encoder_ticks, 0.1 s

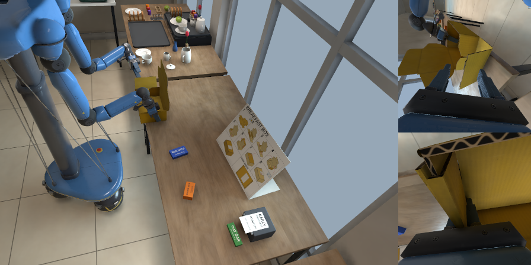R joints -15 2 104 -5 -85 14, 516 -122 803, 36 0 -93, 0 100 0, 13. L joints 37 6 91 69 -112 -7, 450 252 885, 25 -89 -37, 0 38 -92, 64. Torso joints 658. Base. Camera 330 -1303 1971, 25 63 -73, 96 -28 9
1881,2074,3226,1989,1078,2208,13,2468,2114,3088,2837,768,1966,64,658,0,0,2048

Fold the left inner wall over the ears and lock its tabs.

1880,2068,3224,1986,1096,2211,4,2524,2040,3125,2829,784,1912,24,658,0,0,2048
